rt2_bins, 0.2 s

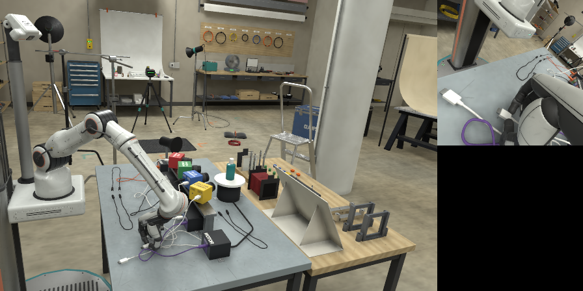R 422 -356 -1, 0 0 -100, -33 94 0, 3, tips 24 47 154, 26 81 157, 9 62 94, -14 58 84, -30 58 76. Base. Camera 190 -1510 836, 38 87 -31, 92 -38 8

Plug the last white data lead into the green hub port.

0 126 138 132 128 128 128 255 129 131 127 129 125 126 128 129 127 127 129 127 128 129 127 128 128 128
